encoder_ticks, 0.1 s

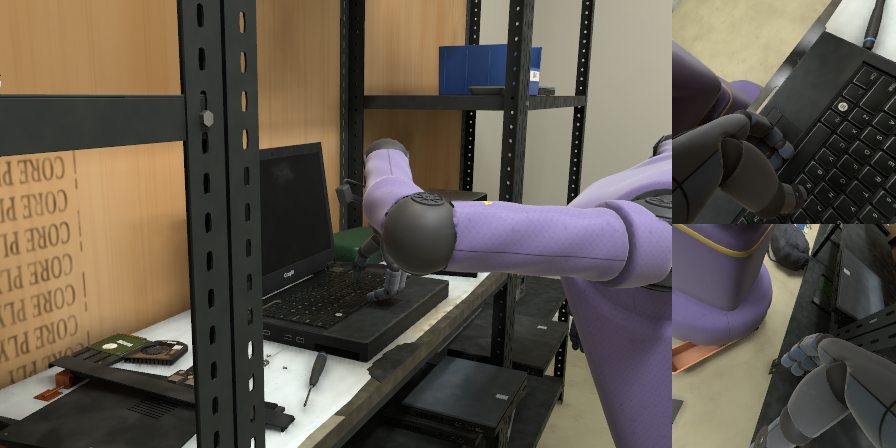R joints 26 101 -59 132 67 -30 -30, 280 -396 549, -11 -36 -93, 29 88 -38, 83, tips 17 -11 104, 26 92 107, 7 92 107. L joints 116 44 -82 106 98 -102 -127, 557 239 798, 56 -9 -82, 81 -14 57, 31, tips 17 -17 106, 26 -64 107, 7 -64 107. Torso joints 65. Camera 119 1137 1100, 47 -86 -20, -87 -49 0
2348,3199,1374,3555,2807,1705,1705,83,17,-11,104,26,92,107,7,92,107,3370,2547,1110,3252,3164,889,606,31,17,-17,106,26,-64,107,7,-64,107,65

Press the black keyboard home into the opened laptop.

2348,3198,1375,3555,2807,1703,1701,83,17,-11,104,26,92,107,7,92,107,3370,2546,1110,3251,3163,890,606,30,17,-17,106,26,-63,106,7,-64,107,65
